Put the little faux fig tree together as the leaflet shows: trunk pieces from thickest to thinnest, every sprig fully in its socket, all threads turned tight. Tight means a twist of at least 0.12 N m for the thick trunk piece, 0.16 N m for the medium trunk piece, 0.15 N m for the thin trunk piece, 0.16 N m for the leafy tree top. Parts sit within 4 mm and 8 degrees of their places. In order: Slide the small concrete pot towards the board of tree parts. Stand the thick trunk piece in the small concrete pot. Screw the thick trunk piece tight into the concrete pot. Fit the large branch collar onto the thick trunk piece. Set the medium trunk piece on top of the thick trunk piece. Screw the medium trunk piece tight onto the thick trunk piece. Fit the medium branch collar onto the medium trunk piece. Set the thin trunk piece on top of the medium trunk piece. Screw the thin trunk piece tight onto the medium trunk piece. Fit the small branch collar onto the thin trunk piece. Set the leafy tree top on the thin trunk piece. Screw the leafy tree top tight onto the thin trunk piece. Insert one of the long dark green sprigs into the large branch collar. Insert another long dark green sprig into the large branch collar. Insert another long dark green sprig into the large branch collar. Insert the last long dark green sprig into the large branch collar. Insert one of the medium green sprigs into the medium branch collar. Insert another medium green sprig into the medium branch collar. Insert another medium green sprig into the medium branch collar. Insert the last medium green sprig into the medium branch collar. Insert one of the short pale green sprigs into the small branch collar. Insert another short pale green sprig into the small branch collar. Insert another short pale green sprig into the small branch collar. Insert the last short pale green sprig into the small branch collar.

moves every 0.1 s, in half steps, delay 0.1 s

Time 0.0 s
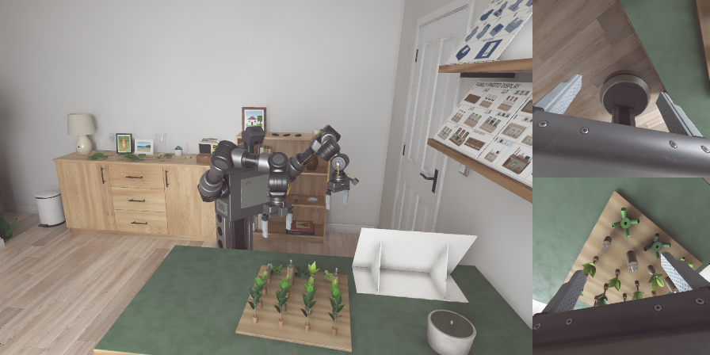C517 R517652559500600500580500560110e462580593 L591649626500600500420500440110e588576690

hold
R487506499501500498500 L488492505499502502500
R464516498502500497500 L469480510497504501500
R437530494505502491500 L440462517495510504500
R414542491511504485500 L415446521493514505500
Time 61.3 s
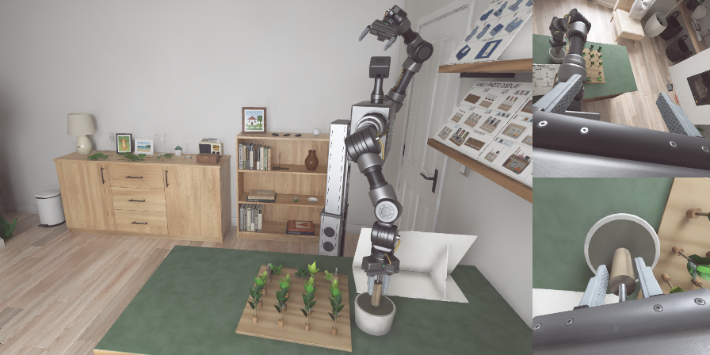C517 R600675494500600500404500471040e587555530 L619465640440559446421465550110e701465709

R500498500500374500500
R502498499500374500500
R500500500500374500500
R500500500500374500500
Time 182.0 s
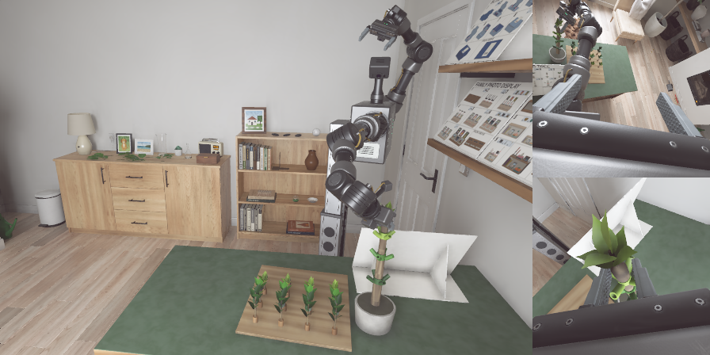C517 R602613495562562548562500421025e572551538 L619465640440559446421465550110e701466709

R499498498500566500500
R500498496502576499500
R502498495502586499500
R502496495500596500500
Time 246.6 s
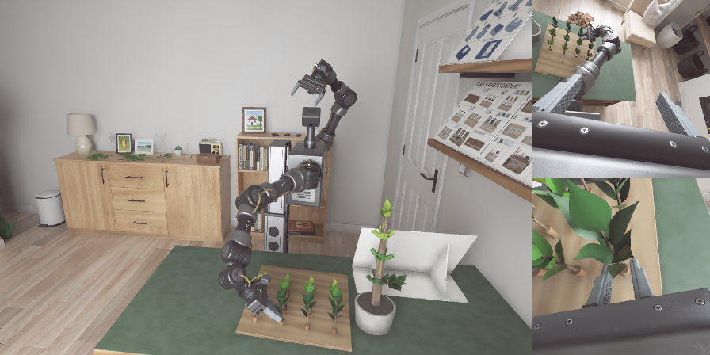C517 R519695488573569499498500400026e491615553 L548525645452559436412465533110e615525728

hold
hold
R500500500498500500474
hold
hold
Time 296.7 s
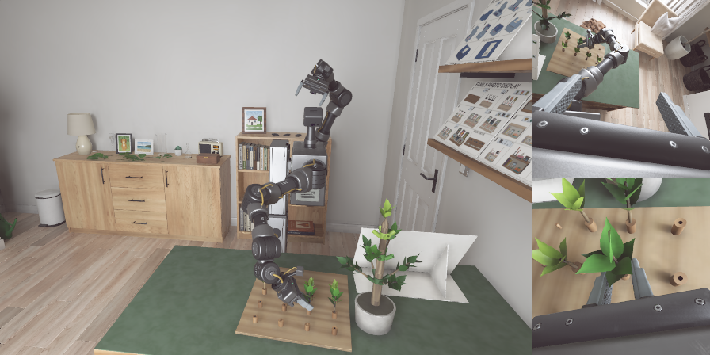C517 R546695503572569508511500401025e495616558 L553525645460559430409465522110e610525735

hold
hold
hold
hold
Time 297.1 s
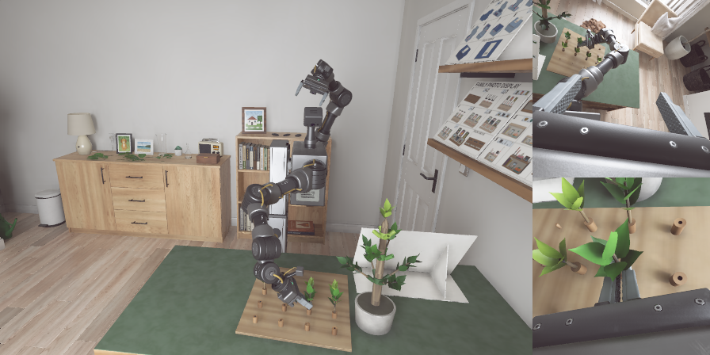C517 R546696503572569508511500401004e495616558 L553525645460559430409465522110e610525735

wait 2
R500480502
R500456502
R500430502
R502412500
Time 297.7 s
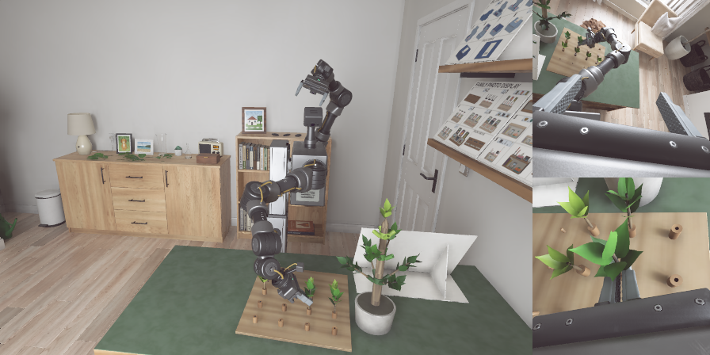C517 R546690503572569508511500401004e494613559 L553525645460559430409465522110e610525735

R508394500
R516380501504500500500
R524376503506502500500e500436512
R532374503506502502500e506438508
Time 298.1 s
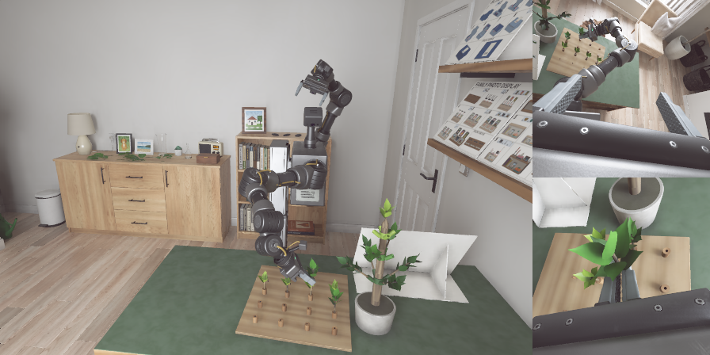C517 R548668503571569509511502401004e492600562 L553525645460559430409465522110e610525735

R538376501506504502500
R542380499506506502500
R548380494506508502500
R552382490506510502500
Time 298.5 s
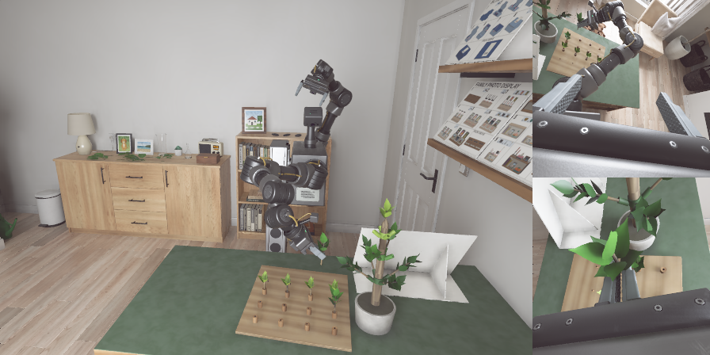C517 R556643503570570509507506400004e494587563 L553525645460559430409465522110e610525735

R557386484506514502500
R561388480506516502500
R563392472506520504500
R565394464506524504500
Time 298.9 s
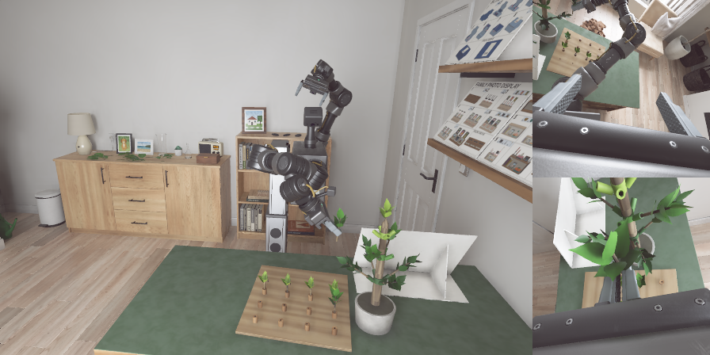C517 R567619500569572505497510401004e501575562 L553525645460559430409465522110e610525735

R568398456506530504500
R570404448506534504500
R570416440508540508500
R572430435508544514500
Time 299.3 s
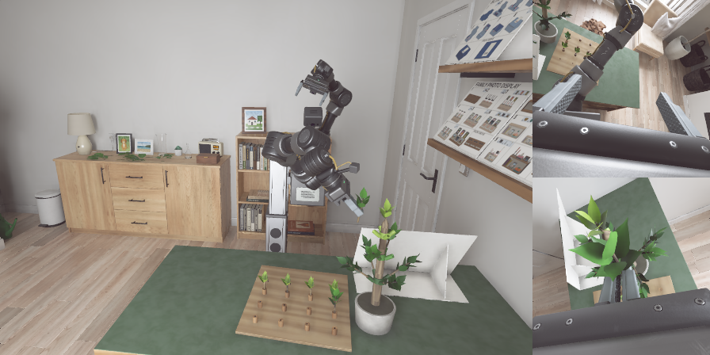C517 R581599490566575495476514404004e515563559 L553525645460559430409465522110e610525735

R572450435509548520500
R568472442507548524500
R562496450505548528500
R557512460505546534500
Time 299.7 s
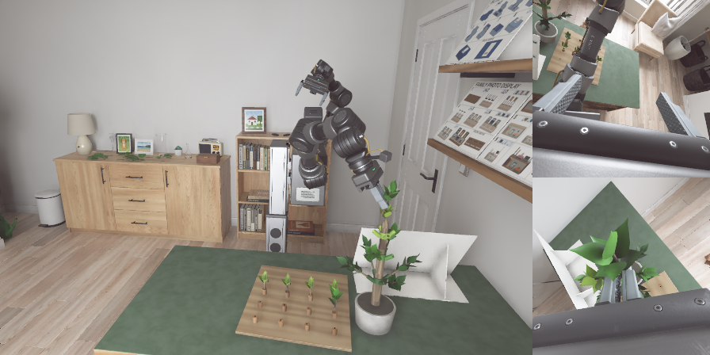C517 R595590478550584481444514418004e541551555 L553525645460559430409465522110e610525735

R555530472503546540500
R555544482502544544500e654510499
R554560494498540546500e650524501
R550572504498538548500
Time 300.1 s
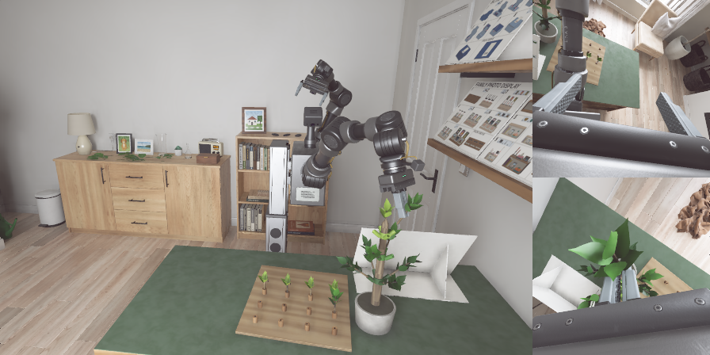C517 R606597473517595472420496440004e571549554 L553525645460559430409465522110e610525735

R540578513498534546500
R529578519496530544500
R519586527496528544500
R511590534496526544500
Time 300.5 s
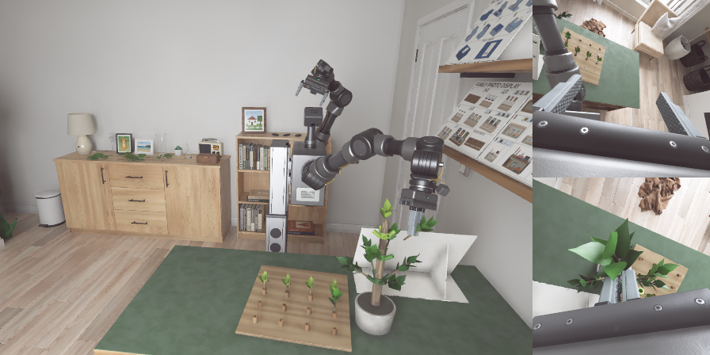C517 R614613476478593470414467461004e599558556 L553525645460559430409465522110e610525735

R501580534497520538500
R493562526497514526500
R491534516498508514500
Re504498506
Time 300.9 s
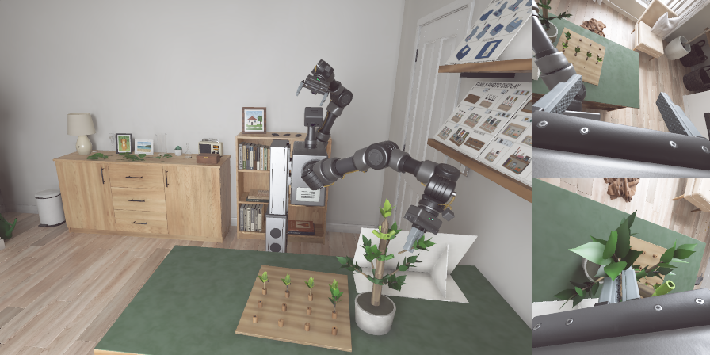C517 R614629482453584472420446473004e614569558 L554525645460559430409465522110e610525735

hold
hold
hold
hold
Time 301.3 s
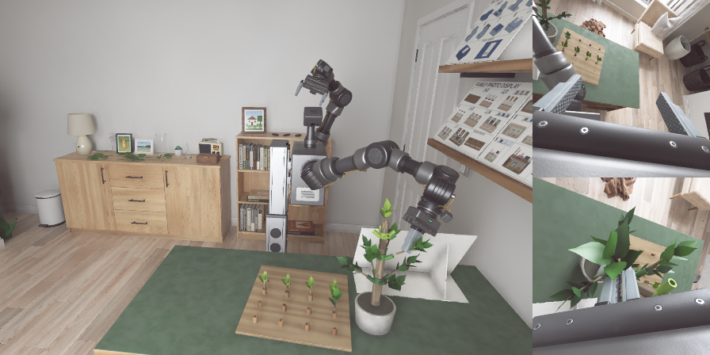C517 R614629482452584473420446474004e615569559 L553525645460559430409465522110e610525735

hold
R500500500
R500500500
hold
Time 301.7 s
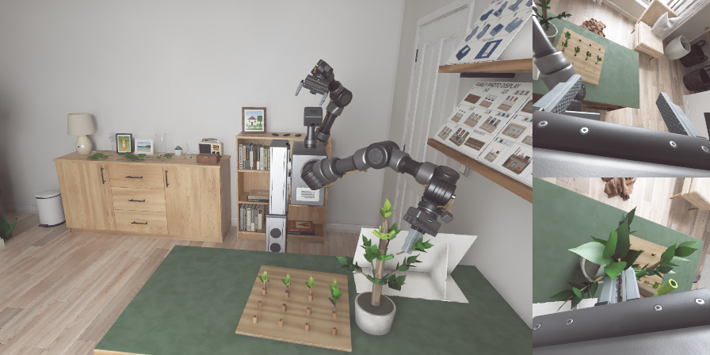C517 R614629482452584473420446473004e615569559 L553525645460559430409465522110e610525735

hold
hold
hold
R496502504
R492506508
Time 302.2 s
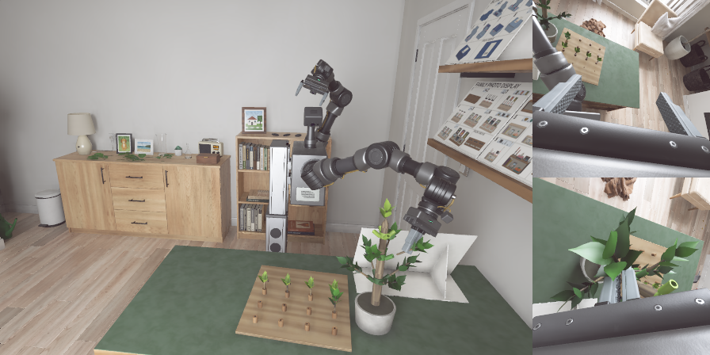C517 R614629482452583473420446473004e615569559 L553525645460559430409465522110e610525735

R488510510
R486512512
R485516515500498500500
R483518517
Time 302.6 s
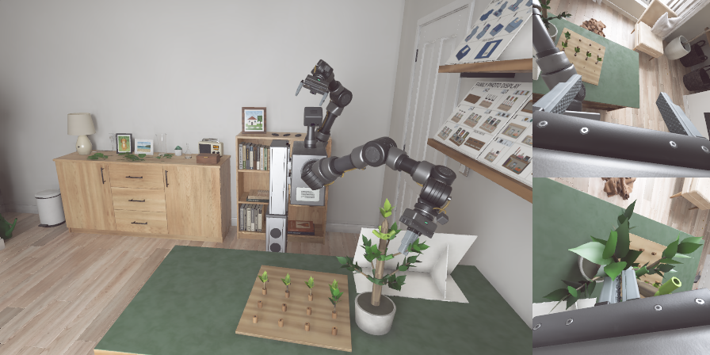C517 R612632484452583472420446473004e611566558 L553525645460559430409465522110e610525735

R483518515
R486514512
R492508508
hold
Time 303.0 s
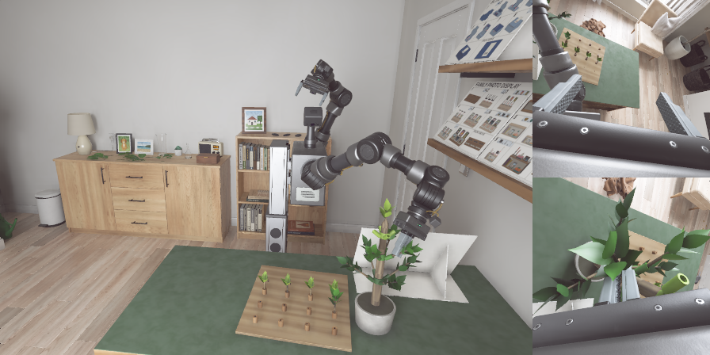C517 R608635487453583472421446473004e606562556 L553525645460559430409465522110e610525735

hold
hold
R498500502500502500515
hold
hold
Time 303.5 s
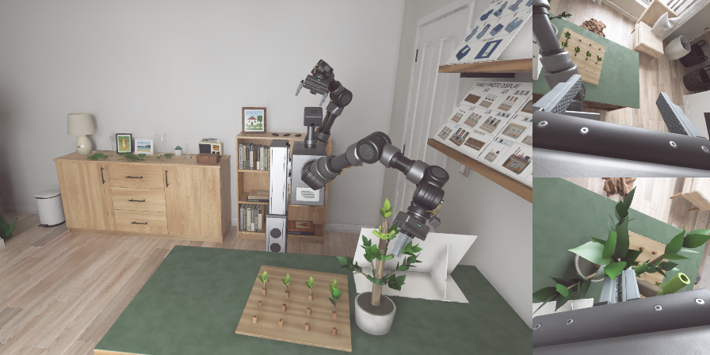C517 R608635487452583472421446473005e605562556 L553525645460559430409465522110e610525735

hold
R502496502
R510482506
R520464511500498498506
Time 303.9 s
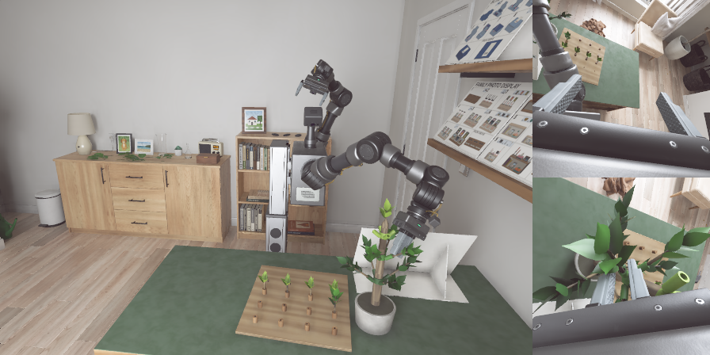C517 R608635487452583472420446473019e605562556 L553525645460559430409465522110e610525735

R529448519502496496500
R531438525502494492500
R533428531505488482500
R531422537509482472500
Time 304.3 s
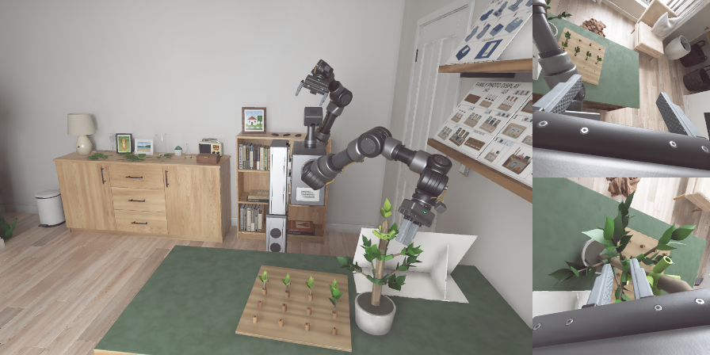C517 R614624491457586471419449470025e607557561 L553525645460559430409465522110e610525735

R522422543515476459500
R510424552518470449500
R494434556526466445500
R480446557530464443500
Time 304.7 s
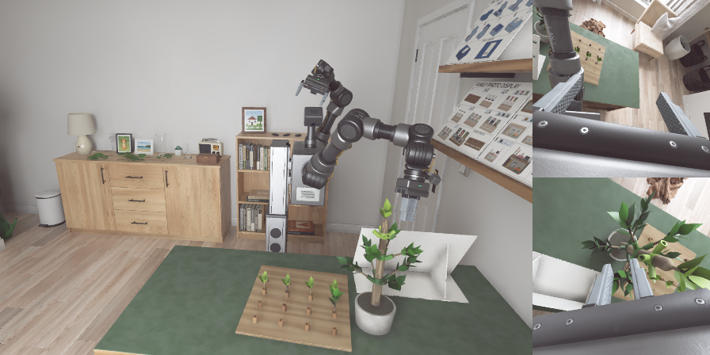C517 R619608500490597476416479451025e587543564 L553525645460559430409465522110e610525735

R460464557536464443500
R444480558542462444500
R420504553542462450500
R404526547539464459500
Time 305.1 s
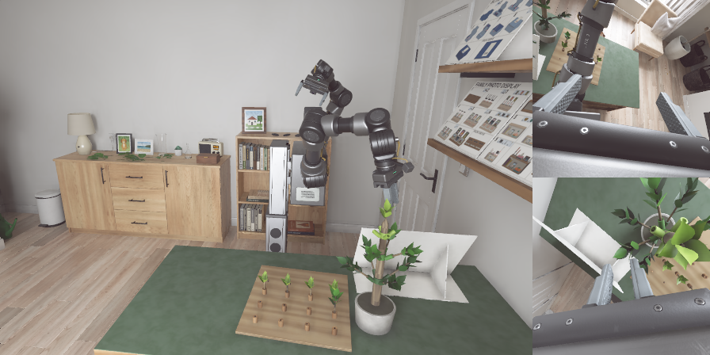C517 R609601512531595504432525431025e550543560 L553525645460559430409465523110e610525735

R395550536531470469500
R399566524521476477500
R402580509512480486500
R406590499504482492500
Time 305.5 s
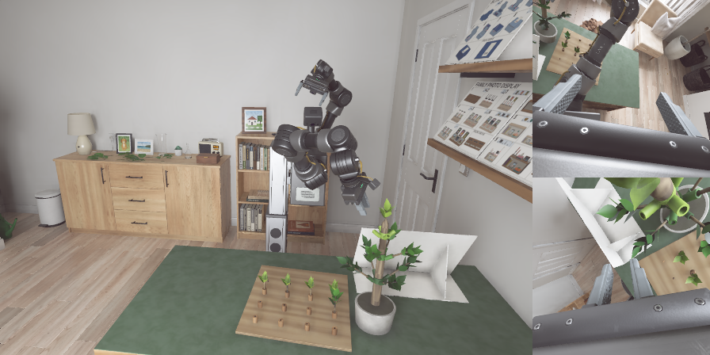C517 R589612518547583528455551426025e525557557 L553525645460559430409465522110e610525735

R412596489496484494500
R419602483488486494500
R425606479482486495500
R431608472478486495500
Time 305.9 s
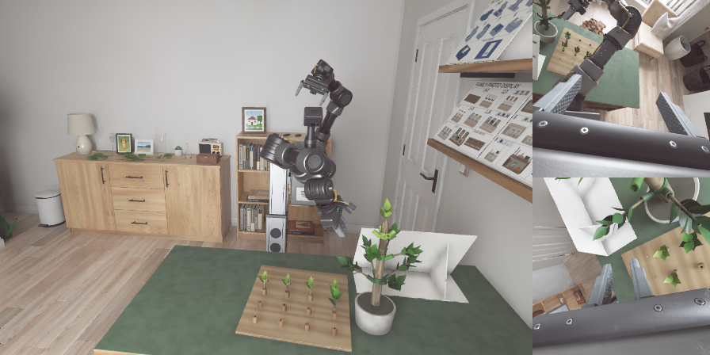C517 R571632516549582530466549420025e514566557 L553525645460559430409465522110e610525735

R437610468474484493500
R445610466472484491500
R453614464468482487500
R461616459465480483500
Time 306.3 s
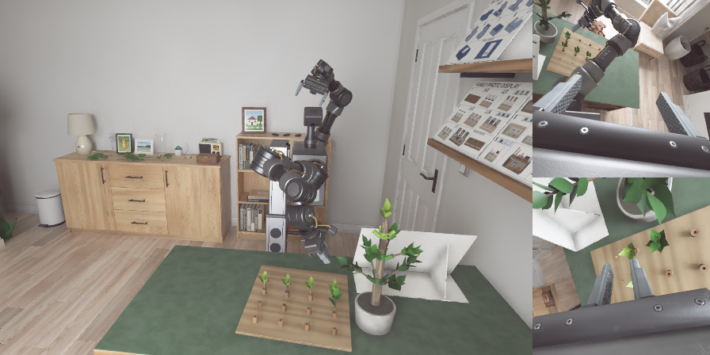C517 R559655509551583521479536409025e505577557 L553525645460559430409465522110e610525735

R470618457463478477500
R483614459463478473500
R501608464465476471500
R517594469471478473500
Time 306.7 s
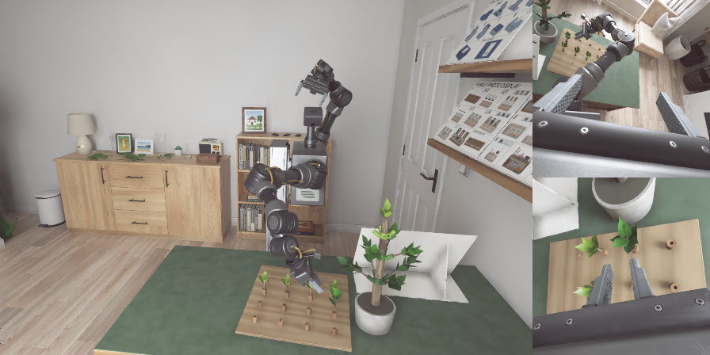C517 R554679501563577510499513401025e499594556 L553525645460559430409465522110e610525735

R531570481479482479500
R534544491488488486500
R524520499494494492500
hold
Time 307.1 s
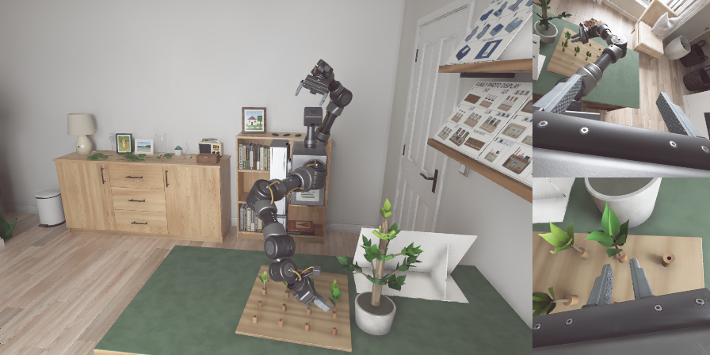C517 R559692498572569509512500401025e501609553 L553525645460559430409465522110e610525735

hold
hold
hold
R518508501
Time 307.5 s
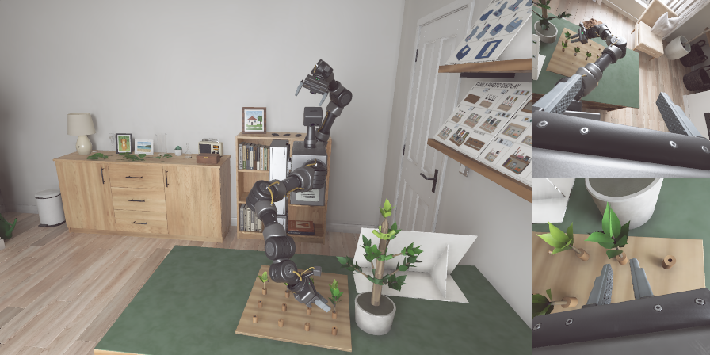C517 R560692498572568508512499401025e501610552 L553525645460559430409465522110e610525735

R532514505
R536516505
R530512505
R520508503
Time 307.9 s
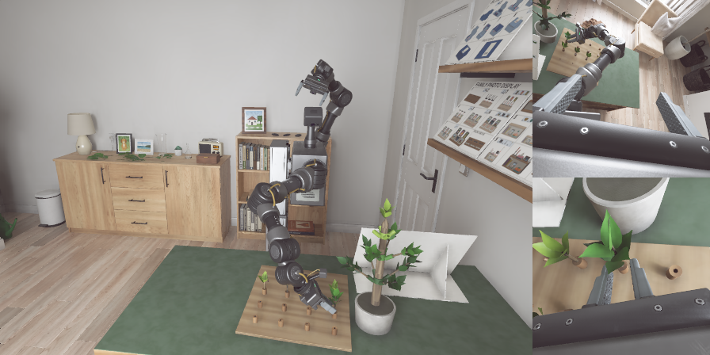C517 R566695498572568508512499401025e502612552 L553525645460559430409465522110e610525735

R510504502
hold
hold
R500500502500500502474
hold
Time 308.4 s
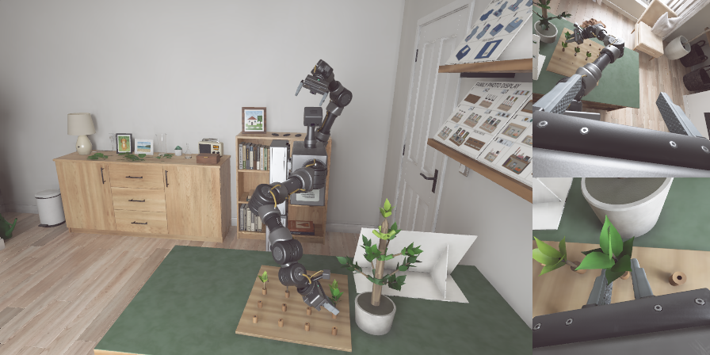C517 R568695499572569508512500401025e503613551 L553525645460559430409465522110e610525735

hold
hold
hold
hold
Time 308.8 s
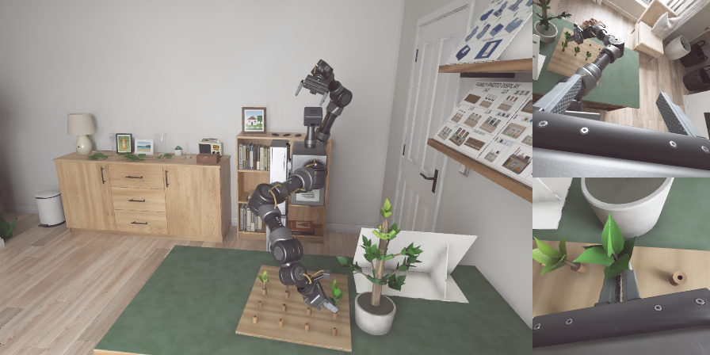C517 R568696499572569508512500401005e503613551 L553525645460559430409465522110e610525735

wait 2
R500478500e494494504
R500458500502500500500
R498450500510508500500
R496456502518516501500
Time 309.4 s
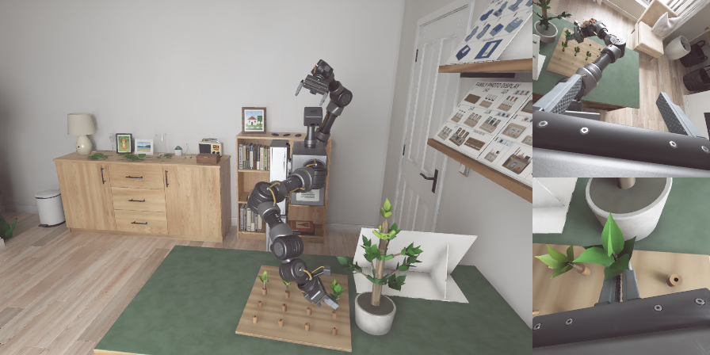C517 R568690499572569509511501401005e502611551 L553525645460559430409465522110e610525735

R492464502530526503500
R490470504540536505500
R486472504548546504500
R484470507554552506500
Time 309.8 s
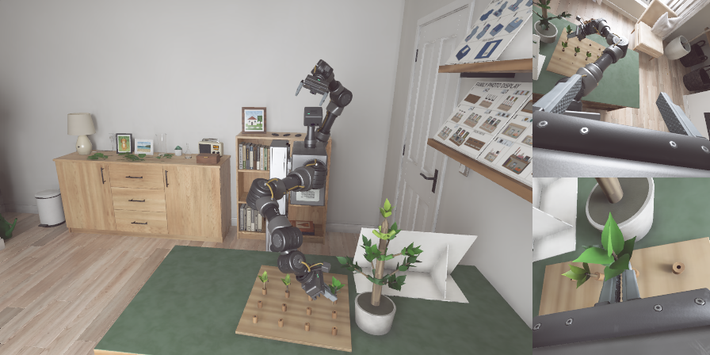C517 R566683499572569509489524403005e500608553 L553525645460559430409465522110e610525735

R484468509556554506500
R486470508556556506500
R488470508556556506500
R488470508554558508500e481514519
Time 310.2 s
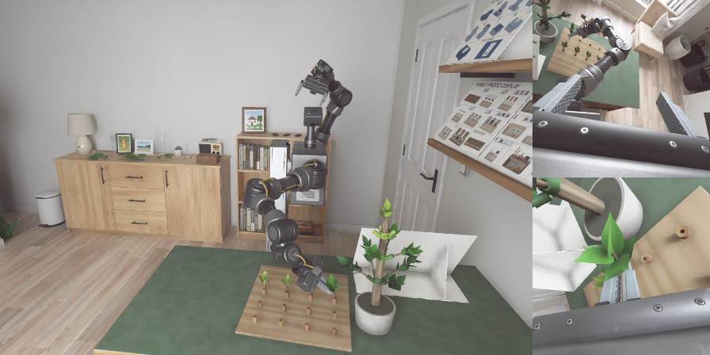C517 R563677501572568508454557431005e497609556 L553525645460559430409465522110e610525735

R488468510554558510500e485514519
R490466512554558510500
R492462514554560510500
R497462516552558512500
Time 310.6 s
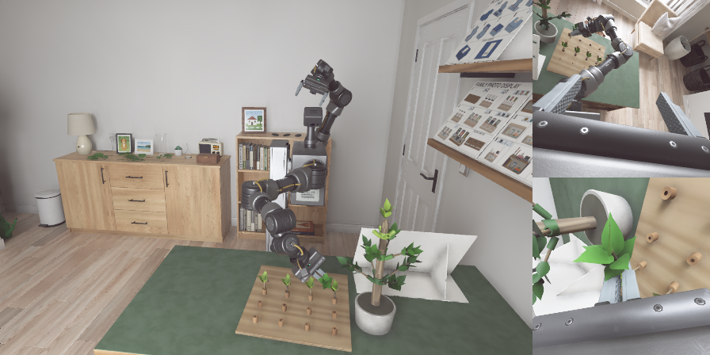C517 R560670503570571505431570481005e493611560 L553525645460559430409465522110e610525735

R499460516553558514500
R503458516553558514500e500470504
R509454518553558516500e500454500
R513450522553558516500e508446498
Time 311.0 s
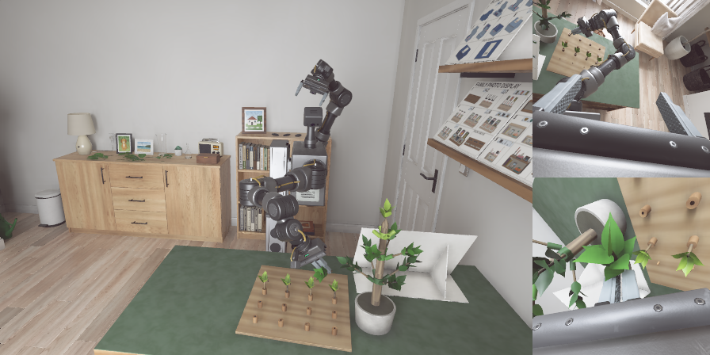C517 R560662506565576504428559537005e491609562 L553525645460559430409465522110e610525735

R519448521553558516500e516436493
R523444519555558516500e522432489
R527444517555556516500e529432485
R531444517557556516500e535430485
